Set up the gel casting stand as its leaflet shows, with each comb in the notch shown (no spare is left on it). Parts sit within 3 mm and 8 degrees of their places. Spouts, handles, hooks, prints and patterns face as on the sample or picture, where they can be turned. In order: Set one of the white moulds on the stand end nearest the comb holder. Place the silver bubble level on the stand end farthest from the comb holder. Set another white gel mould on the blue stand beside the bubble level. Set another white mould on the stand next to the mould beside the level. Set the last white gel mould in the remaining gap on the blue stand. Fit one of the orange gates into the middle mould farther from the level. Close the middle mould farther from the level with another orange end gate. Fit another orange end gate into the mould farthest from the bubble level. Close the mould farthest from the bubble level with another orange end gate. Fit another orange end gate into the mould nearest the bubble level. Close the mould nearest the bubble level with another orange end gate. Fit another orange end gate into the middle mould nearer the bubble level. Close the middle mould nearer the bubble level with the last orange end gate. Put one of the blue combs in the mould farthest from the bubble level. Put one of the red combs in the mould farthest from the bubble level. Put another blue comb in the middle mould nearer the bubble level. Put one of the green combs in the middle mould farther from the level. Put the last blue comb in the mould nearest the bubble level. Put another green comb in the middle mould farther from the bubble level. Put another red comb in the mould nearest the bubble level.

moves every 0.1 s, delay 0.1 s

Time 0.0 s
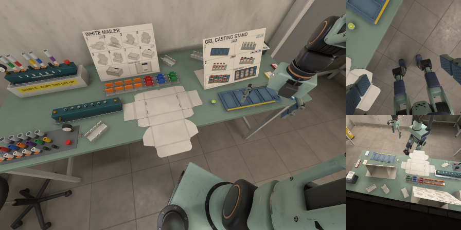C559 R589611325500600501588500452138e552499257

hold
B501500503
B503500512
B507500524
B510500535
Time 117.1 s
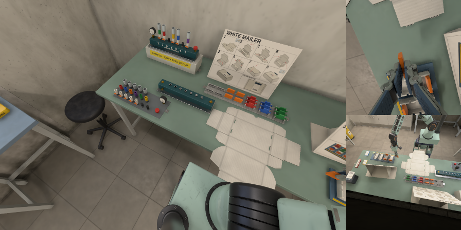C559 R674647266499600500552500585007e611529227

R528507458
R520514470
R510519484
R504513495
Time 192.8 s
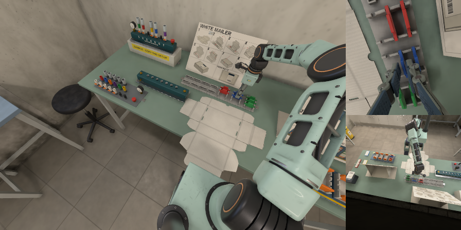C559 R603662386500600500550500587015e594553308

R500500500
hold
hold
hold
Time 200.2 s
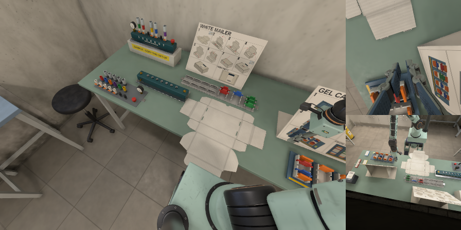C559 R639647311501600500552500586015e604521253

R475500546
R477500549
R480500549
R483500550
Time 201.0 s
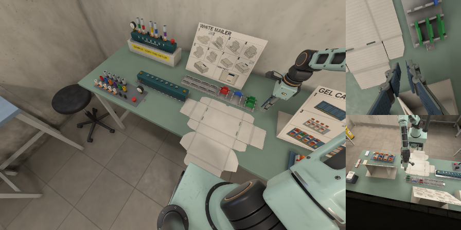C559 R621647357500600500551500586015e602533285

R490515541
R495521524
R498520510
R500511502
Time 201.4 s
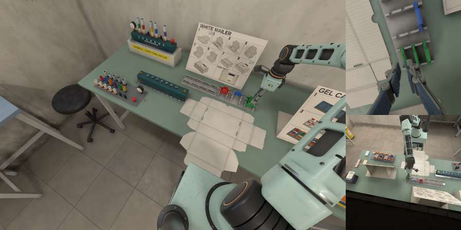C559 R618655369500600500551500586015e601542295

hold
hold
hold
R501505500500499500500
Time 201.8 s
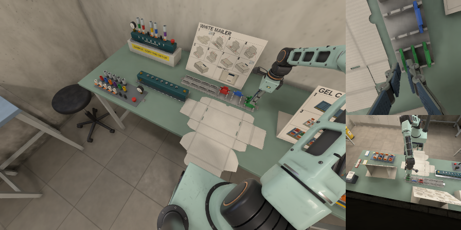C559 R618656369500600500551500586015e601543295

R502510500500498500500e505508501
R501514500e505510502
R500514500e504509503
R500509500
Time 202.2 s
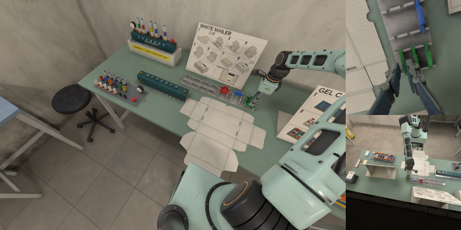C559 R619661369500600500550500587015e603546296

R500504500
hold
hold
R500500500499500500485
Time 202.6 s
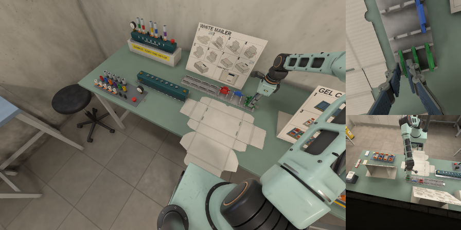C559 R619662369500600501550500587015e603547296

hold
hold
hold
hold
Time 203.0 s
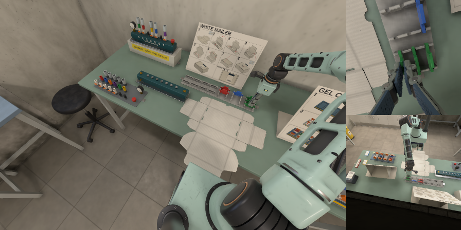C559 R619662369500600500550500587005e603547296

hold
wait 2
R500490500
R500478498
R502467493
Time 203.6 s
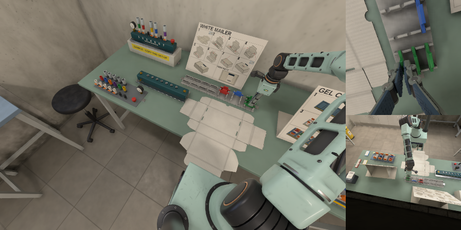C559 R619661369500600500550500587005e603546296

R505463485
R510472469
R513485454500501501500
R515495447
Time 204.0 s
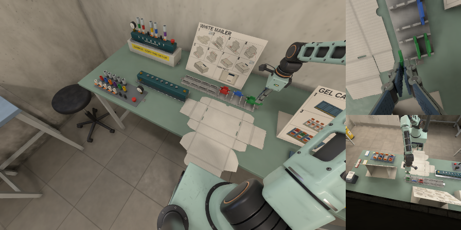C559 R621647362500600500550500587005e602535287

R516498447
R517500448
R519500448499501500500
R522500449
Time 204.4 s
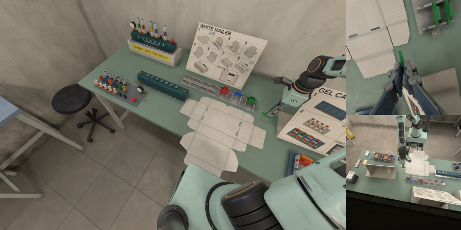C559 R629645336500600501550500586005e603524267

R524500450
R527500451
R529500453500501500500e506498469
R531500454
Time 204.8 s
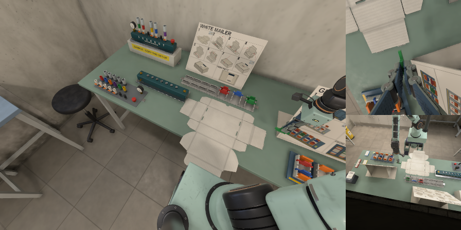C559 R638645317500600500551500586005e603521257

R533500455
R535500457
R537501458499501500500
R538501459
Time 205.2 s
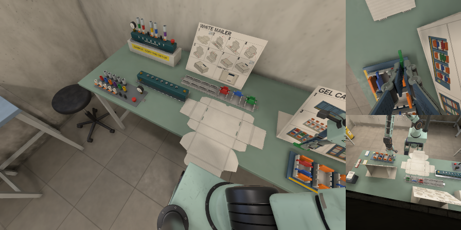C559 R655646295500600500552500585005e607523242

R537501460500501500500
R535504461
R533510463
R523518475
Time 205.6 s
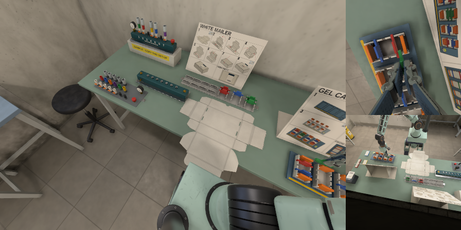C559 R668646279499600500553500585005e611527236

R512522487
R504514497
hold
R499500500
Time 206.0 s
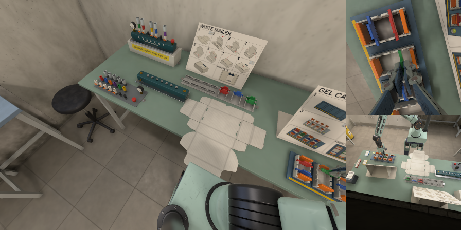C559 R675654272499600500553500585005e615533233

hold
hold
hold
R500503500
R499507501
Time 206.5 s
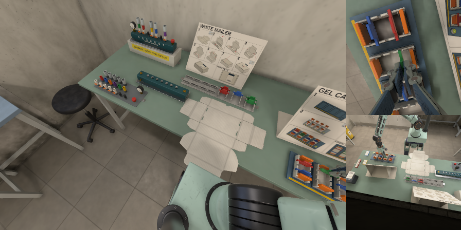C559 R675654272500600500553500585005e615533233

R499510501
R500510501
R500509500
R500508500
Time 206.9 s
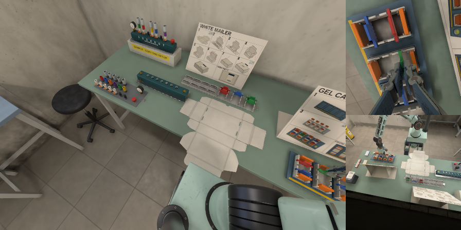C559 R675657272500600500553500585005e617535234

R500505500
hold
hold
R500501500500500500510
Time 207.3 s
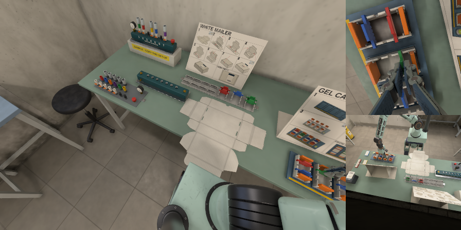C559 R675659272500600500553500585005e617536234

R500501500500500500504
R500495500
R500483500
R495473506500500500505e489486497
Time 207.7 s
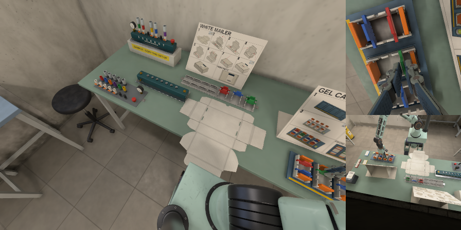C559 R675658272500600500553500585010e617535234

R486470515
R476477524
R467488533
R463497538
